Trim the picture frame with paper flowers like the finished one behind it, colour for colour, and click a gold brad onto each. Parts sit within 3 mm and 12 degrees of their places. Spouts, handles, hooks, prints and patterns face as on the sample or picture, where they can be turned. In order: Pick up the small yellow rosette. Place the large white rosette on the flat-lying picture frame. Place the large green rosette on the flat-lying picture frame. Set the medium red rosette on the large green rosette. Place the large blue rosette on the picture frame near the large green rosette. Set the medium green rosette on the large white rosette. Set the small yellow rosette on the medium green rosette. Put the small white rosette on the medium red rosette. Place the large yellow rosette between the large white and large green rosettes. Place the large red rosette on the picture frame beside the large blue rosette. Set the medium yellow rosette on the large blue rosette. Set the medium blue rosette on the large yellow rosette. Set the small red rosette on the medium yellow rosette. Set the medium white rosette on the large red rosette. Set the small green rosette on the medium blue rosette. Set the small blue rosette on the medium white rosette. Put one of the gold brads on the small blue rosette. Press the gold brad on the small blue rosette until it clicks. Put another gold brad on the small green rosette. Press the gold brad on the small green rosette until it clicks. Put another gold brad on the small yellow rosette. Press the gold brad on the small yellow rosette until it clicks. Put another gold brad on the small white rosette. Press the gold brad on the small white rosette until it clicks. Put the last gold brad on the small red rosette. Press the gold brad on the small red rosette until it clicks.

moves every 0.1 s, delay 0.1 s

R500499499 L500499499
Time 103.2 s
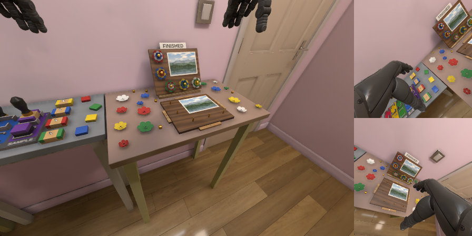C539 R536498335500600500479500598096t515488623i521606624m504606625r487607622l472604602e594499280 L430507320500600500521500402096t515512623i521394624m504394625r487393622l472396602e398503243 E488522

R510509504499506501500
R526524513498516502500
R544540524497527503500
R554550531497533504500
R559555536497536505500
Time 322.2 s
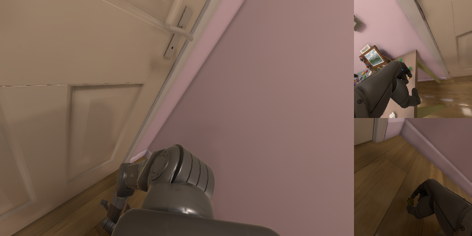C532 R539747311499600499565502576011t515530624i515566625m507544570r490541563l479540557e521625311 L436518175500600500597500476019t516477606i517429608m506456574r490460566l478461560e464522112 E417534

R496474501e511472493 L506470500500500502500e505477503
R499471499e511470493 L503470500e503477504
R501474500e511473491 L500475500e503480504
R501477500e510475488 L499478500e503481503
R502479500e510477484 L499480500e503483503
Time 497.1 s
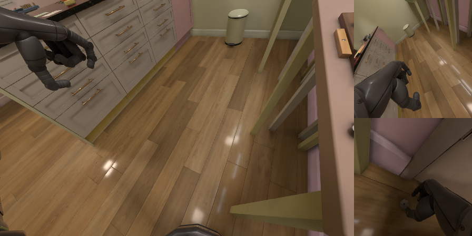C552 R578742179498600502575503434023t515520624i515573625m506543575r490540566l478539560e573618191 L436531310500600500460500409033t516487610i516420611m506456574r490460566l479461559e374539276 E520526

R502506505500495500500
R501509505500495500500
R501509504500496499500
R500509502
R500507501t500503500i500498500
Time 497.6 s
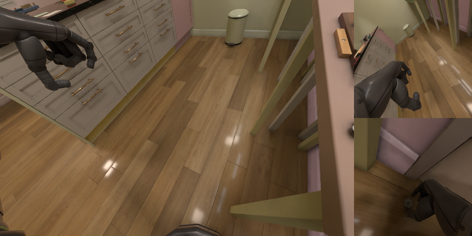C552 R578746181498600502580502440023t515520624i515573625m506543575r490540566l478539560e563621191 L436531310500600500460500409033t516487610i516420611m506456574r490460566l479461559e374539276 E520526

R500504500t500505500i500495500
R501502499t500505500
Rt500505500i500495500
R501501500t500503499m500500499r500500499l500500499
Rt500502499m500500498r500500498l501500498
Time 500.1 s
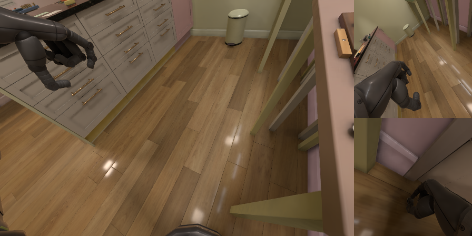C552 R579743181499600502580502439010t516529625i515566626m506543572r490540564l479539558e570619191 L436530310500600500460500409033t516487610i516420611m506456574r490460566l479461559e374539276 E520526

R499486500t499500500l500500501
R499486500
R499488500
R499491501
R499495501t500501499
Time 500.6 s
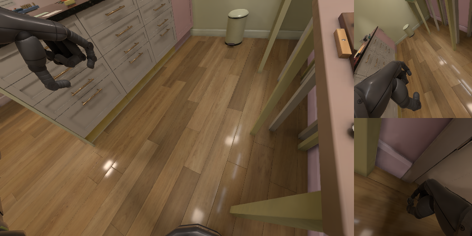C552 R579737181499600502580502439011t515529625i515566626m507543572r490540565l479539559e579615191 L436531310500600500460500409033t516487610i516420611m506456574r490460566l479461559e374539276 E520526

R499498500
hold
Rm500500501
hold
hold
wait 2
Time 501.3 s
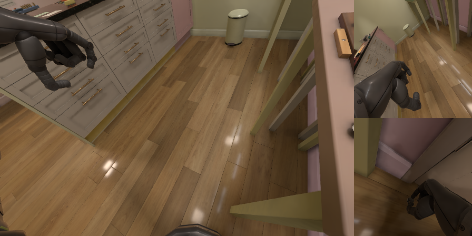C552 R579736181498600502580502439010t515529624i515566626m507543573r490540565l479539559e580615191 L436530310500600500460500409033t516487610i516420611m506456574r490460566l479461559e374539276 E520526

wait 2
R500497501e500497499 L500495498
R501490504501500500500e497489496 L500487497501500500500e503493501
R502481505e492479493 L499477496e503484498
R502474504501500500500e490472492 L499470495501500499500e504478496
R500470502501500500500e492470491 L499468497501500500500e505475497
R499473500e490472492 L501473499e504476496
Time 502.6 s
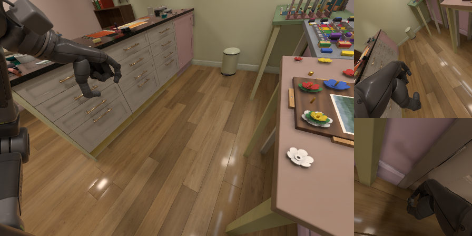C545 R587749197499600503578503438010t515529624i515566626m507543573r490540565l479539559e577624200 L447542328500600501457501410033t516487610i516420611m506456574r490460566l479461559e387551291 E520526

R498494494 L501497502e501494495
R499498497499500500500
hold
L501496499500500500500
hold
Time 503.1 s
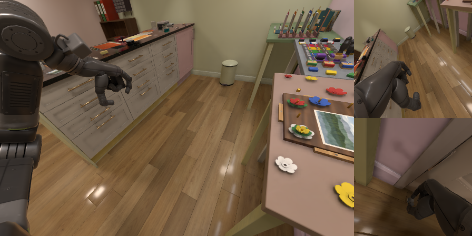C542 R587755199498600501578503437010t515529624i515566626m507543573r490540565l479539559e571631203 L449550334500600500456500410033t516487610i516420611m506456574r490460566l479461559e388558295 E520526

hold
B500501499
B502505494
B504510488
R500499500 B506515482
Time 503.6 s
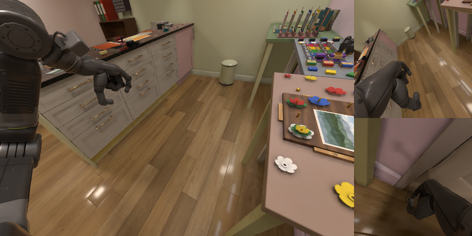C542 R586755199498600502577503436010t515529624i515566626m507543573r490540565l479539559e569630203 L449549334500600500455500410033t516487610i516420611m506456574r490460566l479461559e388558298 E520526

B508520476
B511525469
B513529463
B515534457
B517538452
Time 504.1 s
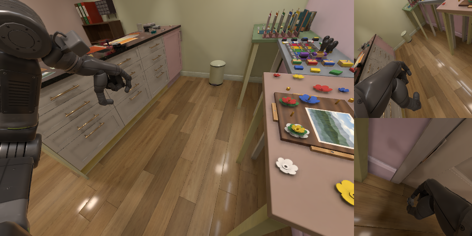C542 R584756200498600502575503434010t515529624i515566626m507543573r490540565l479539559e567632205 L452550340500600500452500412033t516487610i516420611m506456574r490460566l479461559e390560308 E520526

B519542448
B521546443
B523549437
B524552433
B526555430
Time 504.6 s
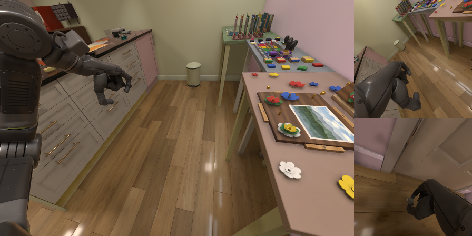C542 R588756198498600502575502434010t515529624i515566626m507543573r490540565l479539559e570632202 L456550338500600499452500412033t516487610i516420611m506456574r490460566l479461559e395559307 E520526

B528558426
B529560424
R500500500 B530563420
B530564418
B531564417
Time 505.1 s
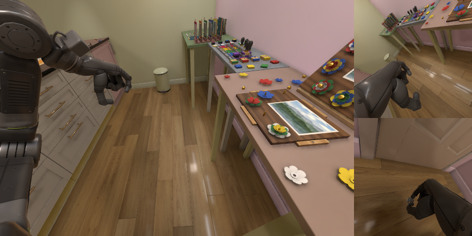C542 R585760197498600502574502433010t515529624i515566626m507543573r490540565l479539559e566636202 L455555339500600499451500413033t516487610i516420611m506456574r490460566l479461559e393564310 E520526

B532566416
B533567414
B533567414
B533566415
B532566416
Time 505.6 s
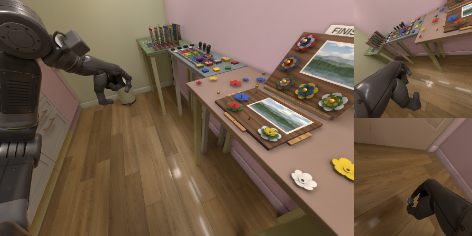C542 R586758197498600502574502432010t515529624i515566626m507543573r490540565l479539559e567634201 L456552339500600499451500413033t516487610i516420611m506456574r490460566l479461559e394561310 E520526

B531565417
B531564419
B530563420
B529560423
B528557427
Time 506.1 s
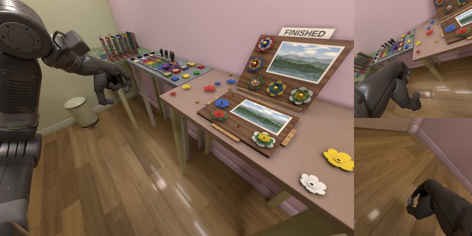C542 R584756199498600502574502433010t515529624i515566626m507543573r490540565l479539559e566631204 L454550342500600499451500413033t516487610i516420611m506456574r490460566l479461559e393559312 E520526

B526555430
B524553432
B523550437
B521546442
B519542447
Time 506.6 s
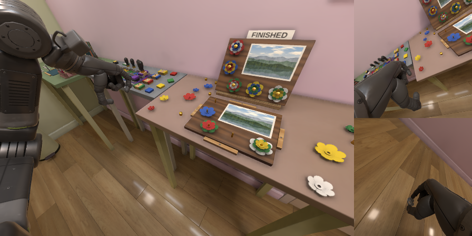C542 R586755199498600502575502434010t515529624i515566626m507543573r490540565l479539559e569630203 L453549338500600499453500412033t516487610i516420611m506456574r490460566l479461559e392558306 E520526

B517538451
B515534457
B513530463
B511525469
B509520475
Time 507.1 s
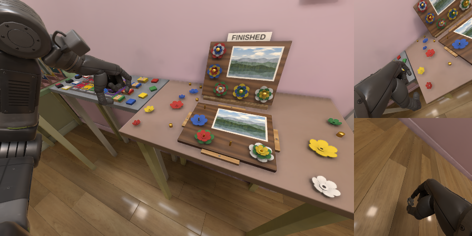C542 R590757201498600502576502435010t515529624i515566626m507543573r490540565l479539559e573632206 L456551339500600499454500411033t516487610i516420611m506456574r490460566l479461559e395560304 E520526

B506516481
B504511487
B502505493
hold
hold
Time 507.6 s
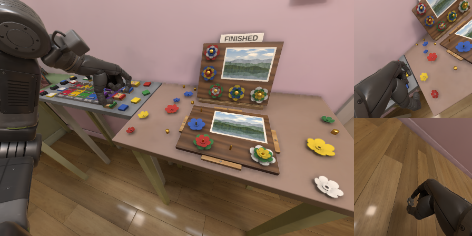C541 R589753197498600502578502437010t515529624i515566626m507543573r490540565l479539559e572629201 L450547332500600499456500410033t516487610i516420611m506456574r490460566l479461559e390556293 E520526

L501499499
hold
hold
hold
hold
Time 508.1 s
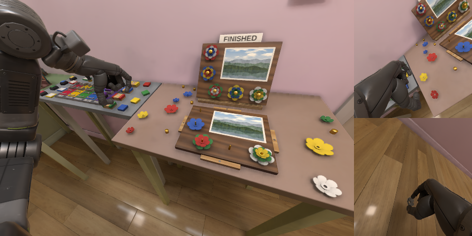C541 R585755203498600502578502437010t515529624i515566626m507543573r490540565l479539559e569630206 L447549336500600499457500410033t516487610i516420611m506456574r490460566l479461559e386558297 E520526

E497500
E480500
E455500
E436500
E436500
E456500
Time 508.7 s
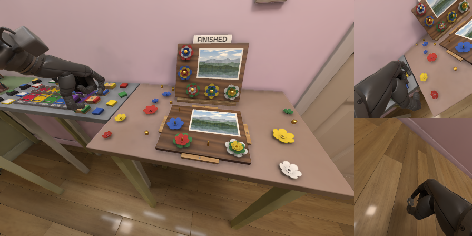C543 R589754212498600501586502449010t515529624i515566626m507543573r490540565l479539559e573630213 L434548325500600499469500405033t516487610i516420611m506456574r490460566l479461559e379557278 E507526

hold
hold
hold
hold
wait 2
R502496501500499500500
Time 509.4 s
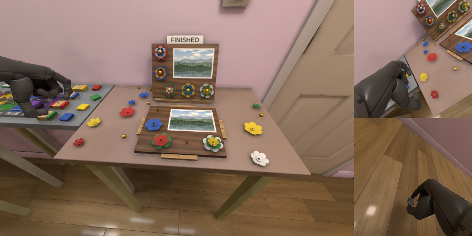C543 R594756227498600501592502462010t515529624i515566626m507543573r490540565l479539559e578632226 L424551316500600500484500401033t516487610i516420611m506456574r490460566l479461559e377560262 E503526

R504491502
R508484505500497500500
R511476507500496500500
R516466510500494500500
R519459512500492500500
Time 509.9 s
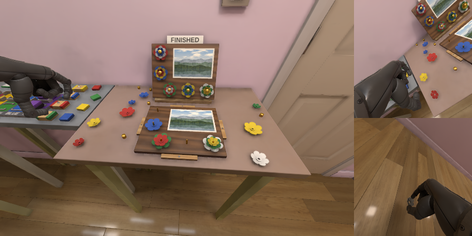C543 R597750229498600501594502465010t515529624i515566626m507543573r490540565l479539559e590627229 L424551316500600500484500401033t516487610i516420611m506456574r490460566l479461559e377560262 E503526

R521453514500491500500
R521450515500491500500
R521448515501491500500
R521447515501491500500
R521447515500491500500
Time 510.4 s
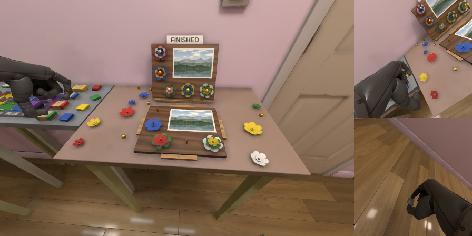C543 R608724237498600501598502481010t515529624i515566626m507543573r490540565l479539559e618604233 L424551316500600500484500401033t516487610i516420611m506456574r490460566l479461559e377560262 E503526

R520447515500490500500
R519448515500490500500
R518447515500491500500
R518447515500491500500
R517446515500490500500e519453485
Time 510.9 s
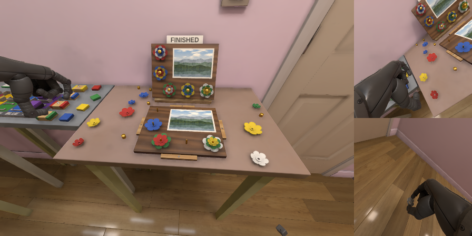C543 R618696244498600500600502497010t515529624i515566626m507543573r490540565l479539559e633581227 L424550316500600500484500401033t516487610i516420611m506456574r490460566l479461559e377560262 E503526

R517446515500490500500e516452484
R515446515500491500500e513455475
R514446514500491500500
R513445514500490500500
R512445514500490500500
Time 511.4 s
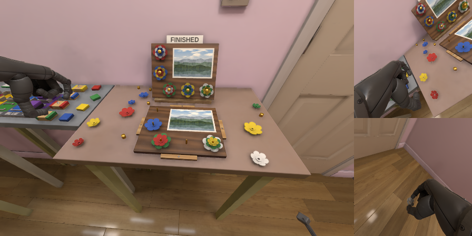C543 R626669252498600500599502514010t515529624i515566626m507543573r490540565l479539559e639559212 L424550316500600500484500401033t516487610i516420611m506456574r490460566l479461559e377559262 E503526

R511445515501491499500
R510445515501491499500
R508445515500491500500e493481461
R507444515500490500500e491485464
R505445515500490500500e491490469
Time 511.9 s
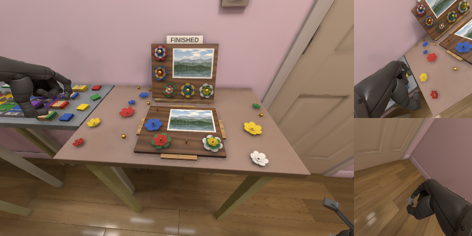C543 R631640260498600500595501530010t515529624i515566626m507543573r490540565l479539559e636547191 L424551316500600499484500401033t516487610i516420611m506456574r490460566l479461559e377560262 E503526

R504445515500491500500e492492475
R502444515500491500500e493495481
R499444515500491500500e495498486
R497445516501491500500e497501493
R495445516501491499500e500503499
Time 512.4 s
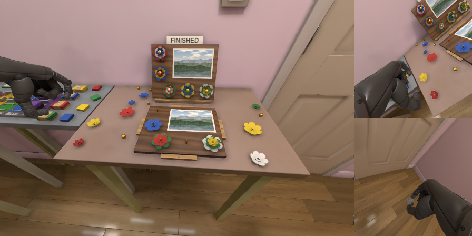C543 R632612268499600500589501545010t515529624i515566626m507543573r490540565l479539559e633546183 L424551316500600500484500401033t516487610i516420611m506456574r490460566l479461559e377560262 E503526

R492445516500491499500e503504506
R489446516500490500500e505506513
R485447517500490500500
R481448517500491500500
R477450517500491500500
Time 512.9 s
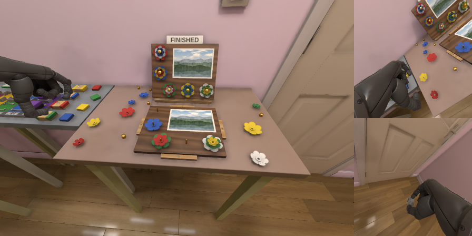C543 R627584277500600500580500560010t515529624i515566626m507543573r490540565l479539559e636548191 L424550316500600500484500401033t516487610i516420611m506456574r490460566l479461559e377560262 E503526

R472453517500491500500
R469457517500491500500
R472468513500493500500
R479479508500495500500
R482485505500497500500
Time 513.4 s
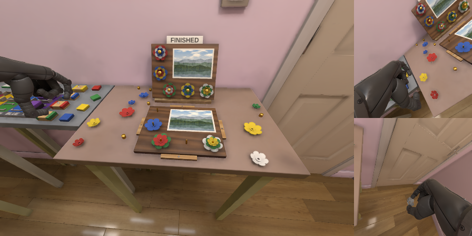C543 R613564285500600500571500571010t515529624i515566626m507543573r490540565l479539559e639551213 L424551316500600499484499401033t516487610i516420611m506456574r490460566l479461559e377560262 E503526

R482486506500497500500
R480486507500496500500e498492524 Le500499500
R476485508500495500500e496483520 Le500499500
R471483508501495500500e495477521 Le500499500
R467484509500494500500e492476525
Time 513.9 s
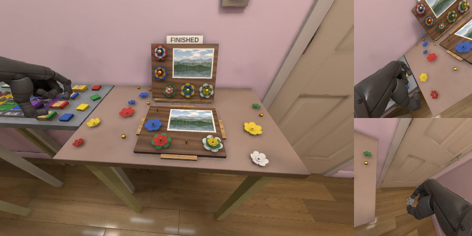C543 R602557289500600500565500576010t515529624i515566626m507543573r490540565l479539559e637545226 L424550316500600499484500401033t516487610i516420611m506456574r490460566l479461559e376559262 E503526

R462486510500493500500e491478529
R457487510500492500500e487476533
R459491509500493500500e487477528
R466494507501495500500e488476518
R477497504501497501500e492483509
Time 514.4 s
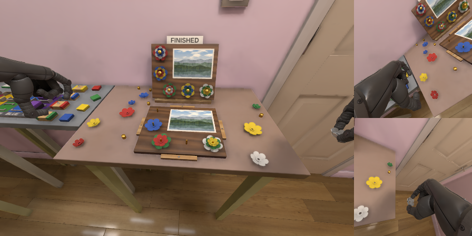C543 R583551294500600500556500583010t515529624i515566626m507543573r490540565l479539559e632533240 L424551316500600499484500401033t516487610i516420611m506456574r490460566l479461559e377560262 E503526

R486497501500498501500e495489505
R494499500e497495503
R498499500500499500500
hold
hold
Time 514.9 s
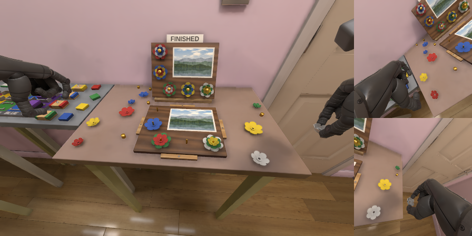C543 R577550295500600500553500585010t515529624i515566626m507543573r490540565l479539559e630529241 L424550316500600500484500401033t516487610i516420611m506456574r490460566l479461559e377559261 E503526

hold
R500499499
hold
R500498499
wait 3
R496500499500499500500
R492500500500497500500
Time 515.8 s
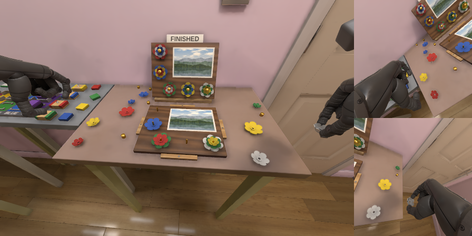C543 R577550295500600500553500585010t515529624i515566626m507543573r490540565l479539559e630529241 L424550316500600500484500401033t516487610i516420611m506456574r490460566l479461559e377559261 E503526

R484501501500494500500
R475502502501492500500e492489510
R465504504501489500500e488483513
R458504505500486500500e484483519
R453506505500484500500e479487526
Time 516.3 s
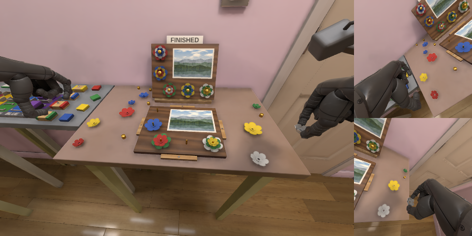C543 R565552297500600500541500591010t515529624i515566626m507543573r490540565l479539559e625524248 L424550316500600500484500401033t516487610i516420611m506456574r490460566l479461559e376559261 E503526

R450506506500484501500e478489528
R448506506500483501500e476490529
R448505506500483501500e472490529
R449505506500483500500
R449506506500483500500
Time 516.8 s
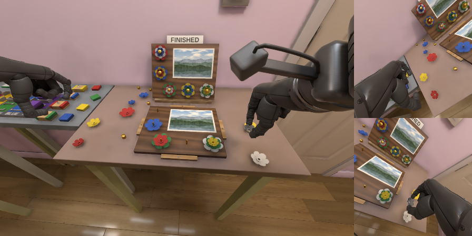C543 R539555301500600500512500599010t515529624i515566626m507543573r490540565l479539559e611518263 L424551316500600500484500401033t516487610i516420611m506456574r490460566l479461559e377559261 E503526

R449506506501483501500
R449506506501483501500
R450505506500483501500
R450505506500483501500e467500521
R453506505501484501500
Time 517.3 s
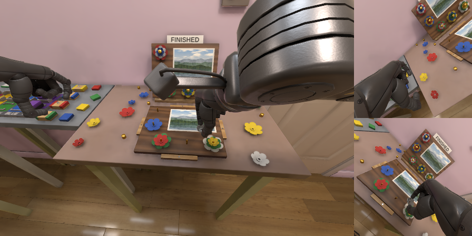C543 R512559304500600499482501598010t515529624i515566626m507543573r490540565l479539559e594517276 L424551316500600500484500401033t516487610i516420611m506456574r490460566l479461559e377559261 E503526

R456507505501485500500
R464508504500487500500
R472508503500490501500
R484507501501494501500
R492505500501497501500
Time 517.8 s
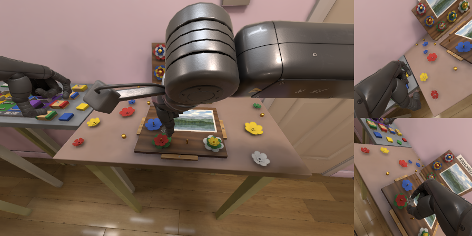C543 R492563307500600500460501592010t515529624i515566626m507543573r490540565l479539559e582520283 L424550316500600500484500401033t516487610i516420611m506456574r490460566l479461559e377559261 E503526

R497502500
hold
R501500499
hold
hold
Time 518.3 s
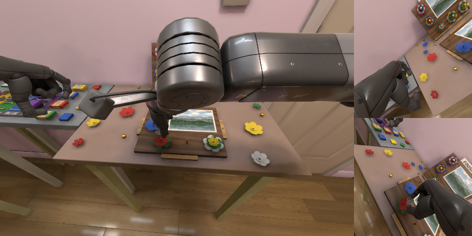C543 R491564307500600500458500591010t515529624i515566626m507543573r490540565l479539559e581520283 L424550316500600500484500401033t516487610i516420611m506456574r490460566l479461559e377559261 E503526

hold
hold
R502498499
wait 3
R500502497
R499505496
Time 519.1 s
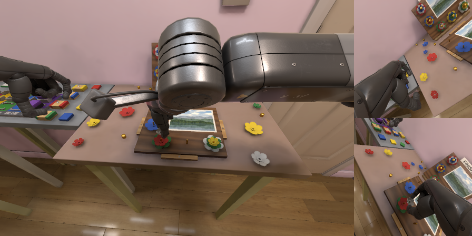C543 R491564307500600500458500591010t515529624i515566626m507543573r490540565l479539559e581520283 L424550316500600500484500401033t516487610i516420611m506456574r490460566l479461559e377559261 E503526

R498508496
R498509497
R500507499
R501505500
R502503501
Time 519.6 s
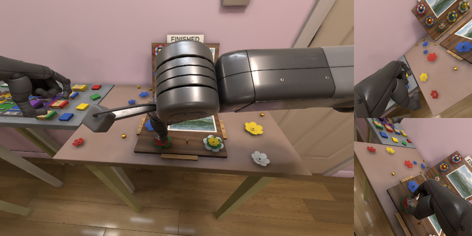C543 R490569306500600500458500591010t515529624i515566626m507543573r490540565l479539559e581522284 L424550316500600500484500401033t516487610i516420611m506456574r490460566l479461559e377559261 E503526

R502502501
R502501500
R501501499
R501502499
R500503499
